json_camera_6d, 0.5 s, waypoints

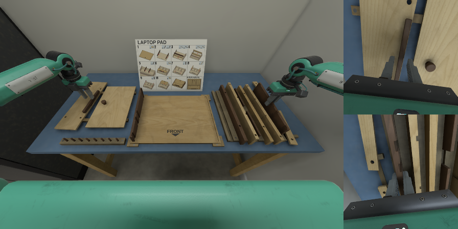R 527 -62 617, 0 62 79, -100 0 -1, 12. L -479 -103 659, 0 62 79, 100 5 -4, 29. Base. Head 0 52. Camera 503, 0 -62 -79
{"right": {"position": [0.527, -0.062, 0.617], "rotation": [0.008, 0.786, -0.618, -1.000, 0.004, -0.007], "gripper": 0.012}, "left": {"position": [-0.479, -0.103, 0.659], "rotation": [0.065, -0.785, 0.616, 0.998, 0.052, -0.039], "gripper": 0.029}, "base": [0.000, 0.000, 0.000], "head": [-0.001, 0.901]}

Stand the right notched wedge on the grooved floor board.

{"right": {"position": [0.464, -0.106, 0.550], "rotation": [0.008, 0.787, -0.617, -1.000, 0.005, -0.006], "gripper": 0.000}, "left": {"position": [-0.480, -0.103, 0.659], "rotation": [0.065, -0.785, 0.616, 0.998, 0.051, -0.040], "gripper": 0.029}, "base": [0.000, 0.000, 0.000], "head": [-0.002, 0.901]}
